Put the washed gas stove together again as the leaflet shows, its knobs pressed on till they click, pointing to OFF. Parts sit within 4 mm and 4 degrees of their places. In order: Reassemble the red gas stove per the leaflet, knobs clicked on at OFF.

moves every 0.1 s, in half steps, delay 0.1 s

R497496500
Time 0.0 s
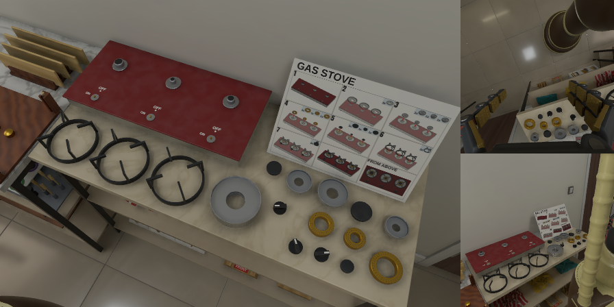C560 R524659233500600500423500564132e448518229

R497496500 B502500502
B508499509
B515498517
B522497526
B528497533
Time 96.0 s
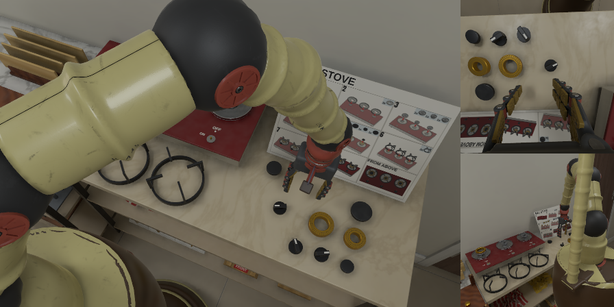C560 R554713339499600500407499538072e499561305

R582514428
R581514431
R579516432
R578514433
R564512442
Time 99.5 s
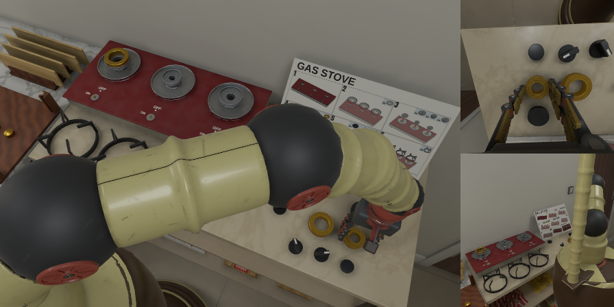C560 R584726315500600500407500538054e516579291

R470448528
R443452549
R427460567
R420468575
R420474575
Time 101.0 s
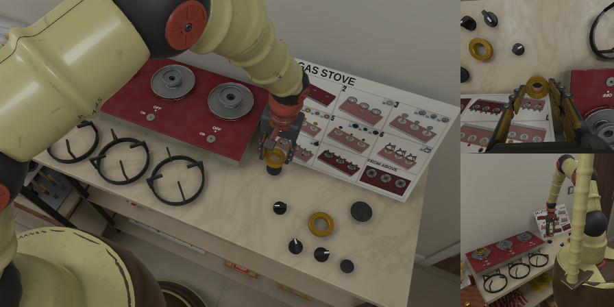C560 R527704368501600499407501538054e481552320

R420472575
R420474575
R420474575
R419476573
R420476575
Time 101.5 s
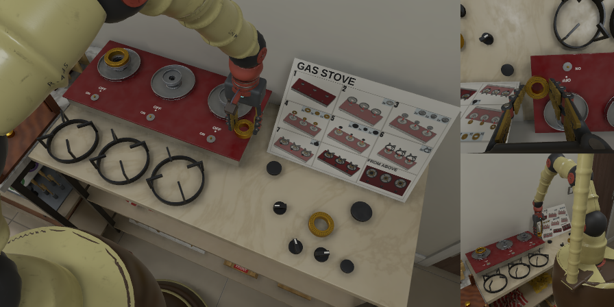C560 R506698389501600499407501538054e467550330

R420480575
R420484575
R420490575
R420494575
R420496575
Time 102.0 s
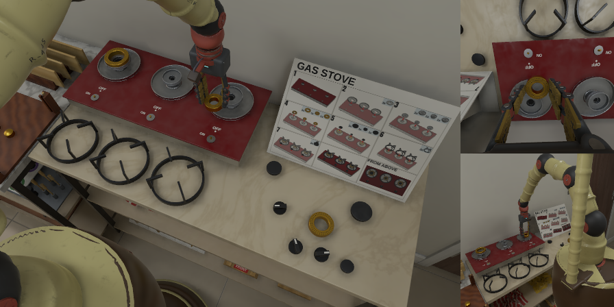C560 R484695409501600499407501538054e455552339

R420496575
R419496573
R421496572
R425496572
R431498567
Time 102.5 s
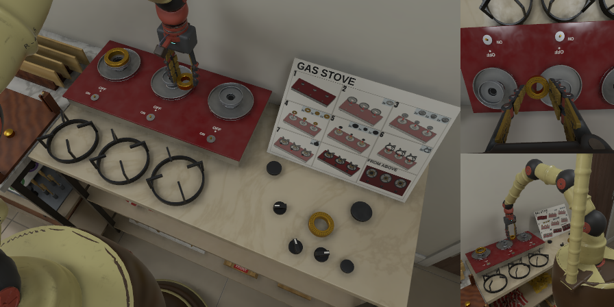C560 R462695430501600499407501538054e443559350

R444496553
R460496535
R481498515
R496502500
R503500496
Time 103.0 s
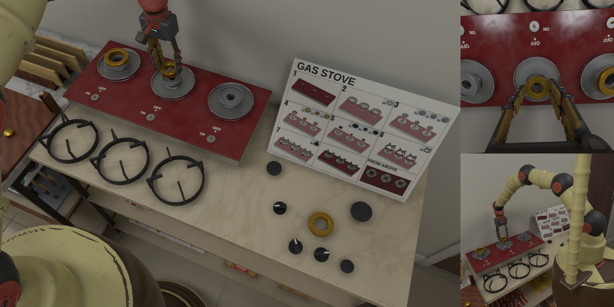C560 R452696438501600500407501538054e438564354

hold
hold
hold
hold
hold
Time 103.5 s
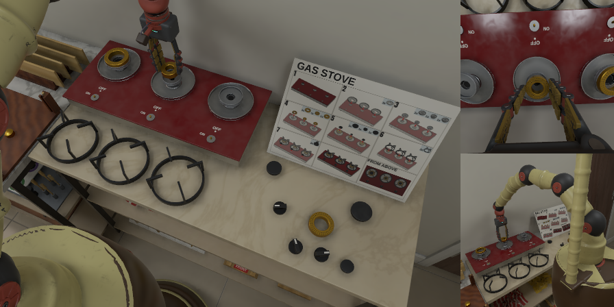C560 R453696438501600500407501538054e438564354

hold
hold
R503496496
R504496495
hold
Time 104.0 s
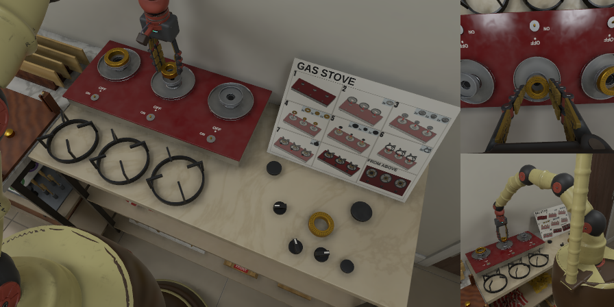C560 R453696438501600500407501538054e438564354

hold
R502494495
hold
hold
R501496497
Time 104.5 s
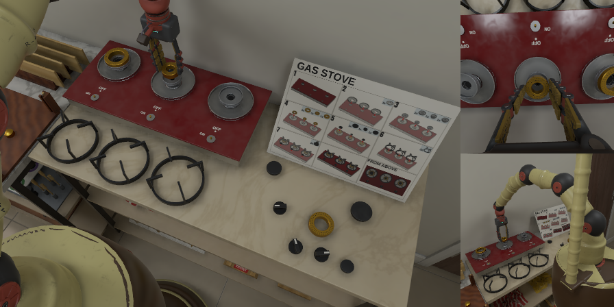C560 R453696438501600500407501538054e438564354

hold
hold
R501502497
R500508496
R500512496
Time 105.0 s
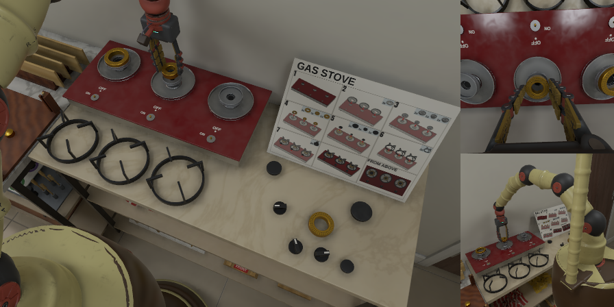C560 R453698438500600500407501538054e438565354

R501512497
R501512497
R501512497
R501508497
R502506495
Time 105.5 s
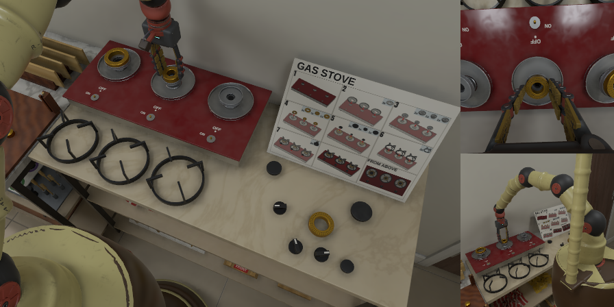C560 R453702438501600500407501538054e438568356

hold
hold
R501498497
hold
hold
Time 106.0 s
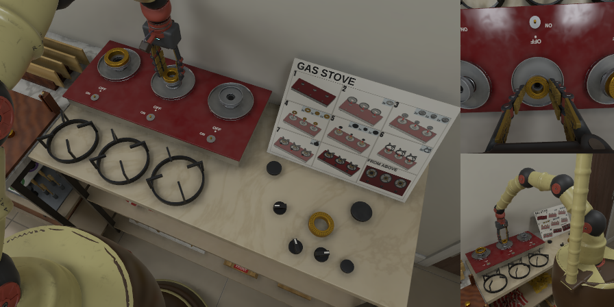C560 R453702438500600500407500538054e439568356

R501498497500500500514
hold
hold
hold
hold
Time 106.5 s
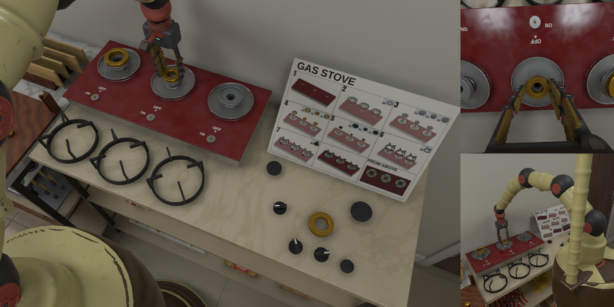C560 R453703438500600500407501538057e439568356

hold
hold
hold
R502484495
R505464493
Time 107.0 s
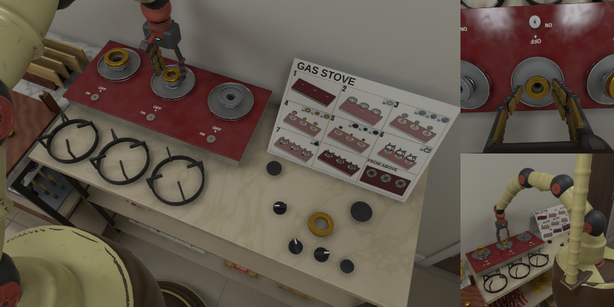C560 R453702438500600500407501538068e439567355

R521458475503500501516
R547470448
R568488424
R578496417
R578502417
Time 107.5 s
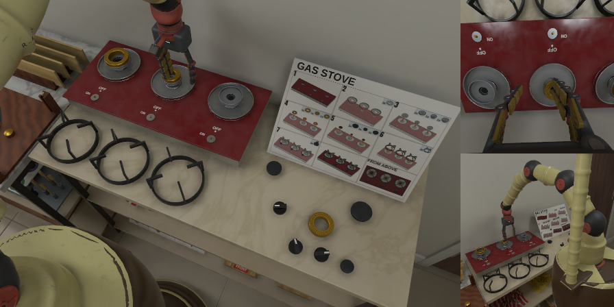C560 R466696424500600501407499538075e446557347

R576502418
R576502418
R575504416
R578504417
R577504415
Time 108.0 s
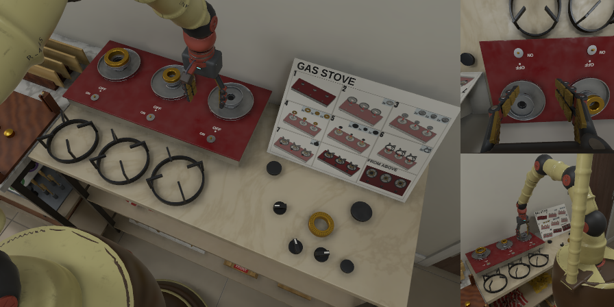C560 R487698403500600501407499538084e457551337

R577504415
R576508418
R576514418
R574516419
R574518419
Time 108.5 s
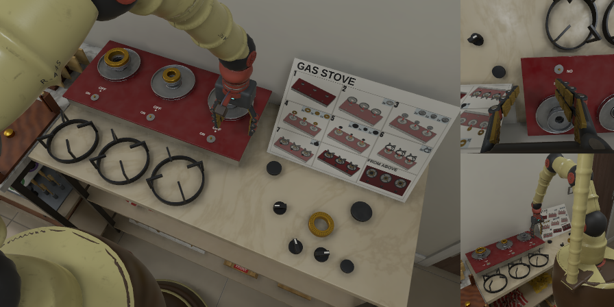C560 R508702382499600501407499537084e470550327

R572520418
R572522418
R573522420
R573522420
R573522420
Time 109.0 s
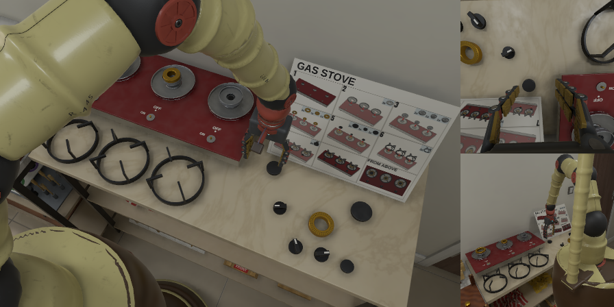C560 R528708360499600501407499538084e484554317

R573522420
R573520420
R570522419
R571520421
R569520422
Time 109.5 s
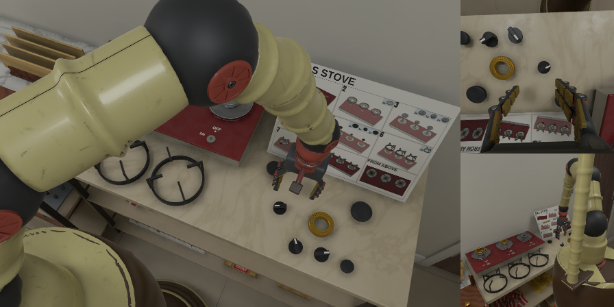C560 R548715339499600501407498538084e497560306

R568520424
R558518435
R544512451
R525504471
R507500487
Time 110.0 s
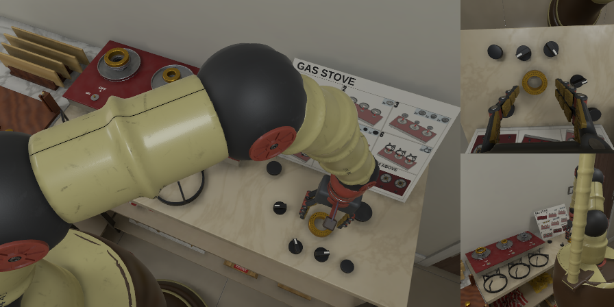C560 R563720324499600501407499538084e506566297

hold
hold
hold
R499496498
hold
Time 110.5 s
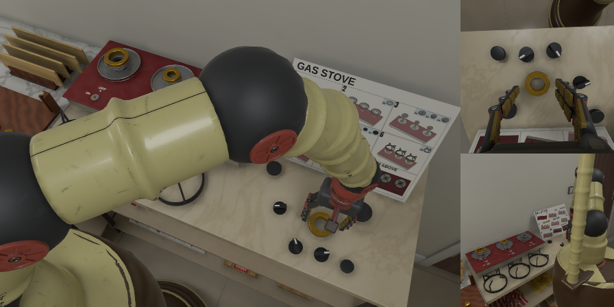C560 R563720324500600501407499538084e506566297

hold
hold
hold
hold
R494496501
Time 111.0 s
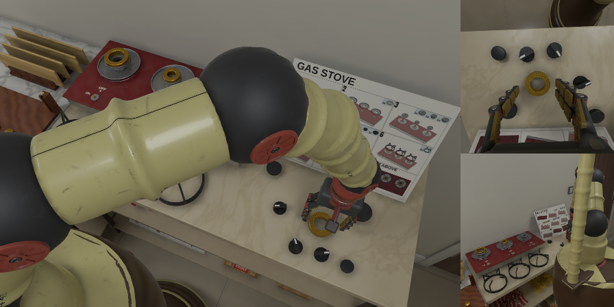C560 R563720324500600501407499538084e506566297

hold
R494496501
hold
hold
R497498499
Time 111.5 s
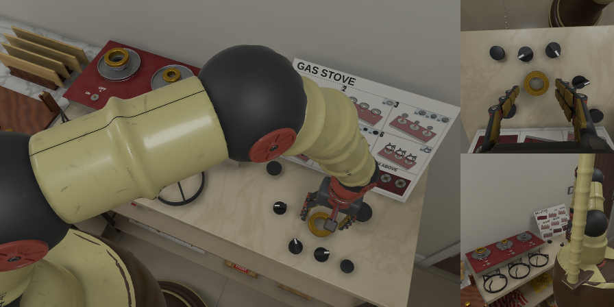C560 R562720325500600501407500538084e506566297

R499506498
R499516498
R497522499
R497520499500500500472
R497516499
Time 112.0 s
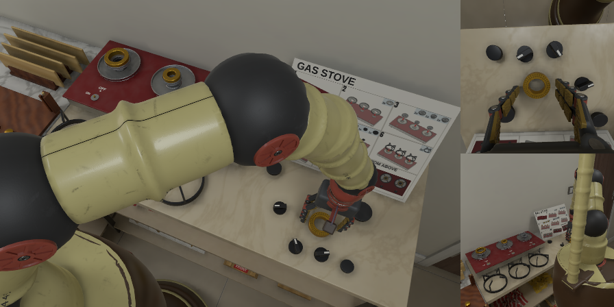C560 R562725325499600500407499538084e507570298

R499510498
hold
hold
hold
hold
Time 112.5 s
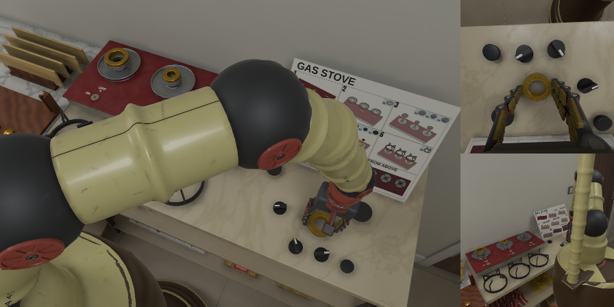C560 R562727324499600501407499538067e508571298

hold
hold
hold
hold
R496480500
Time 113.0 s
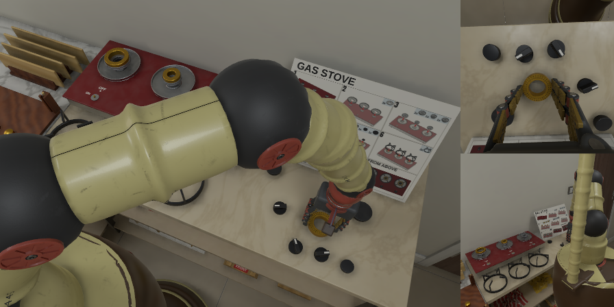C560 R562727325500600500407499538066e508571298

R492462507
R481442528
R464436551
R452442571
R444452582
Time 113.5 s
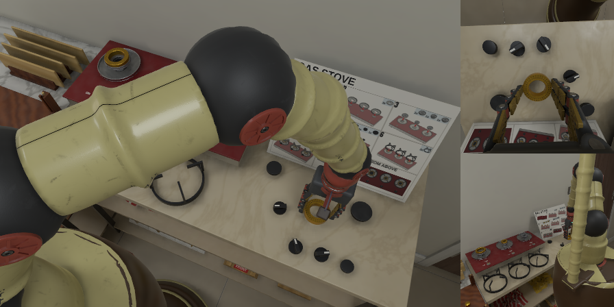C560 R556714334500600500407500538066e500561303

R444458585500500500500
R445456584
R444456582
R443456583
R444456585
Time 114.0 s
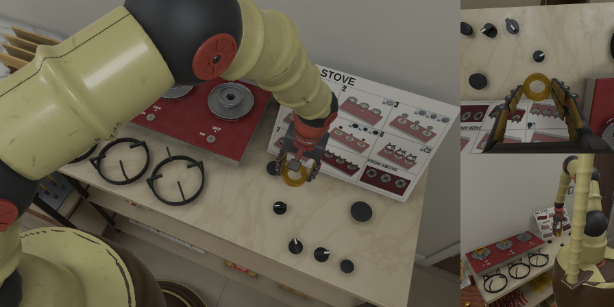C560 R541704357500600500407500538066e488554314

R444456585
R443456583
R443458583
R442462586
R441468589
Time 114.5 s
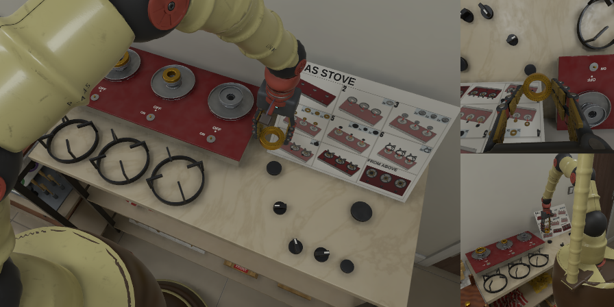C560 R526694380501600500407501538066e477550323

R441480589
R441490589
R438502588
R438506588
R442506586
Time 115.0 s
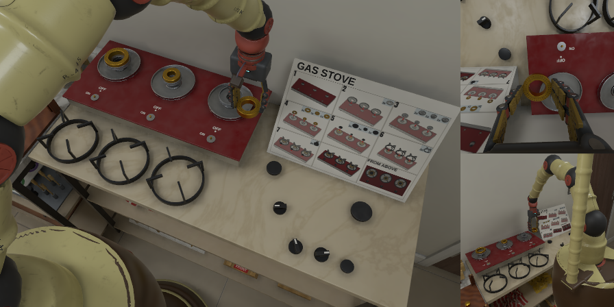C560 R510693404500600500407501538066e468555335

R447506579
R458506561
R470506541
R485506519
R496504502
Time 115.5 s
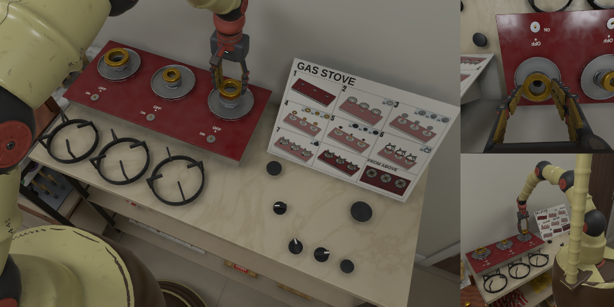C560 R499696419501600500407501538066e463561344

R503500496
hold
hold
hold
hold
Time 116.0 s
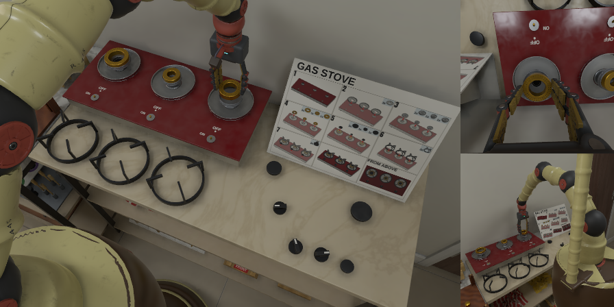C560 R500697419500600500407500538066e463562344

hold
hold
R503496494
hold
hold
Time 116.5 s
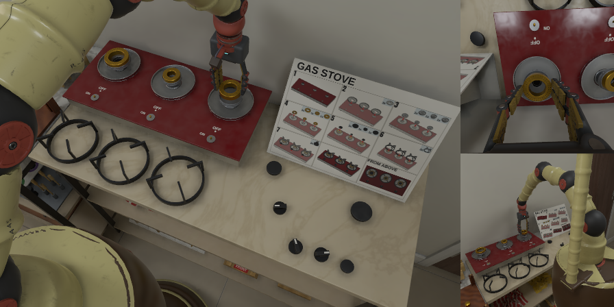C560 R500697418500600500407500538066e463562344

hold
hold
hold
hold
R501500497
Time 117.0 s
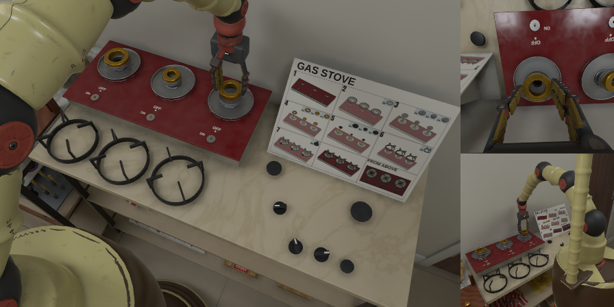C560 R500697419500600500407500538066e463562344

R501506497
R500510496
R498512496
R498514496
R499512498
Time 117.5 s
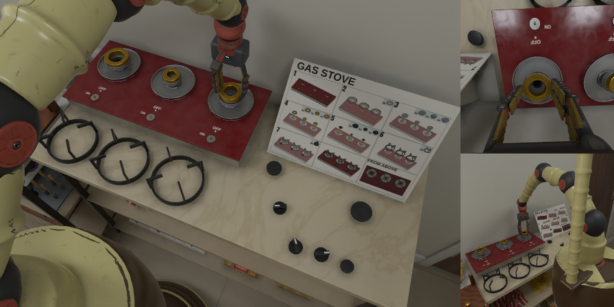C560 R500701418500600500407500538066e464564345

R501508497
R501504497
hold
R501498497499500498500
hold
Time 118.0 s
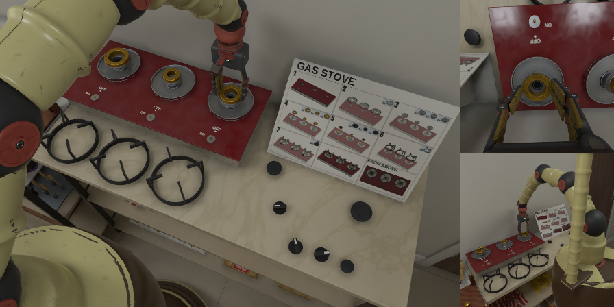C560 R500702418500600500407500538066e464565345

hold
hold
R499500498500500500514
hold
hold
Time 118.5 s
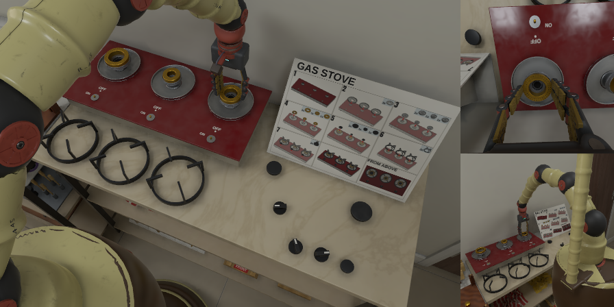C560 R500702419500600500407500538066e464566345

hold
hold
R500496496
R500494496
hold
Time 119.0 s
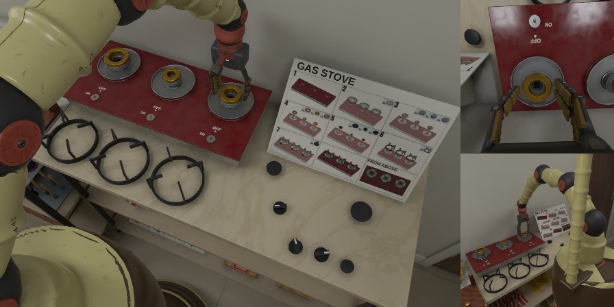C560 R500703418501600500407501538080e464565345

R502486495
R505466488
R520454469500500500482
R536454437
R551460413
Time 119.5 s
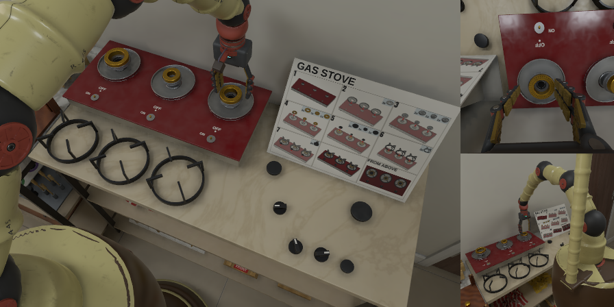C560 R504695412501600500407501538080e465558340

R558464405
R560474404
R560482404
R557502408
R553530412
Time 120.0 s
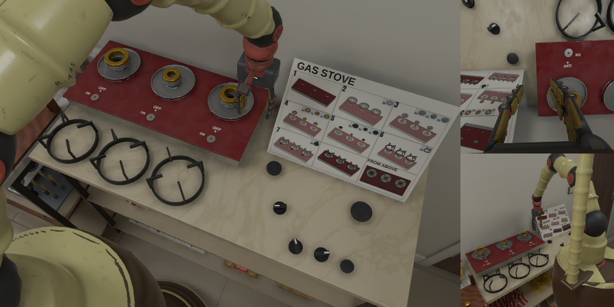C560 R520690387500600501407500538062e473549326

R548556417
R546568425
R537580434
R529586448
R516580466
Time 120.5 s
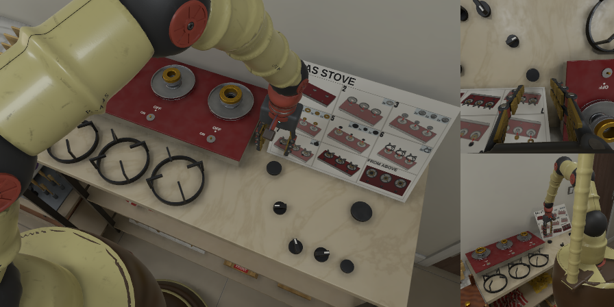C560 R532710369499600500407500538062e485559322

R504564486
R498538496
R496514500
hold
hold
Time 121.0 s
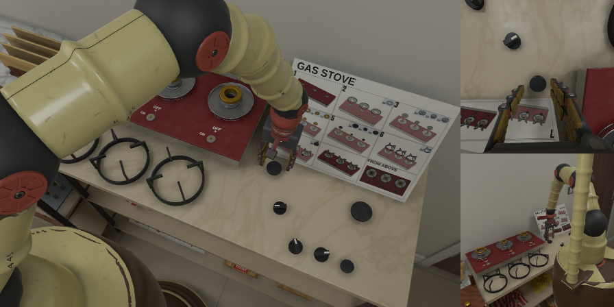C560 R533720367500600500407500538062e488566323

hold
hold
hold
hold
hold
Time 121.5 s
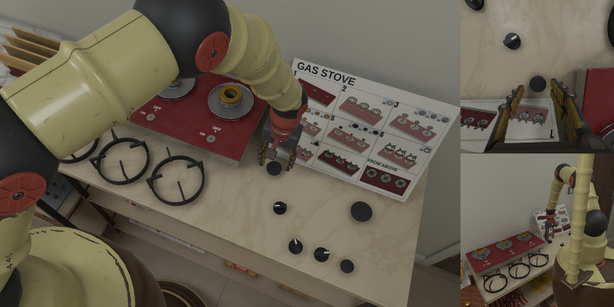C560 R533720367500600500407500538062e488566323

R496496500
hold
hold
R497496499
hold
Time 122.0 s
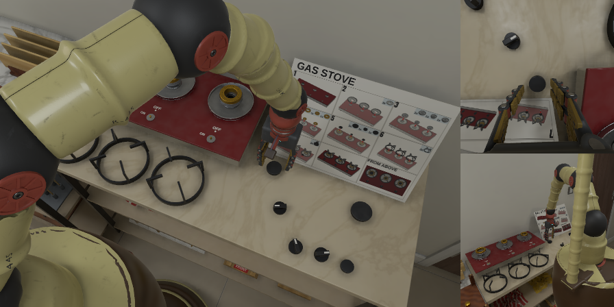C560 R533720368500600500407500538062e488566324

R497502499
R496512500
R496522500
R498524501
R497520499502500499472
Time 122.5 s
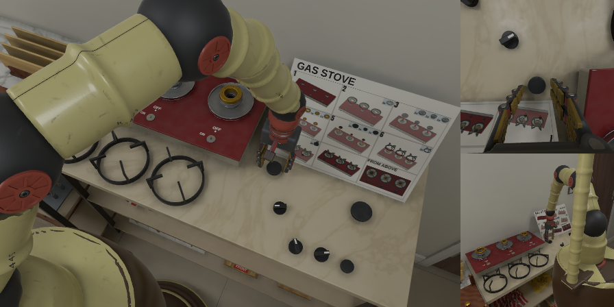C560 R533724368500600500407500538062e489569325

R497512499
R497504499
hold
hold
hold
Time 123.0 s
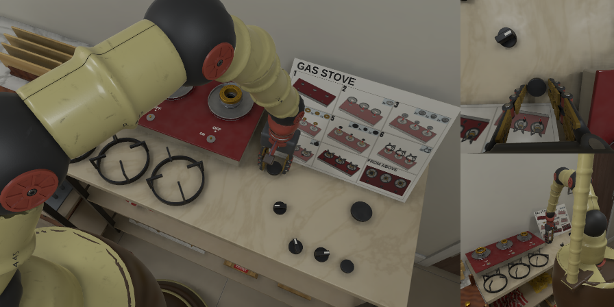C560 R532727368500600500407500538045e489571325

hold
hold
hold
hold
R498480496
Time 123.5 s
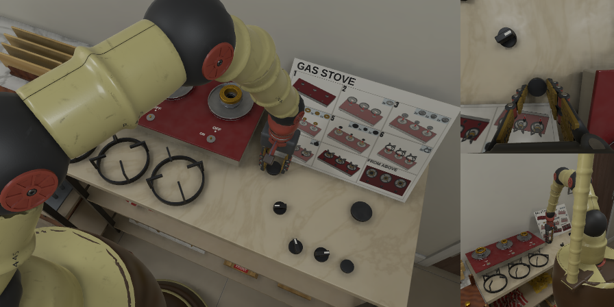C560 R532727368500600500407500538044e489571325

R497458499
R492430511
R481416524
R471412543
R459416559
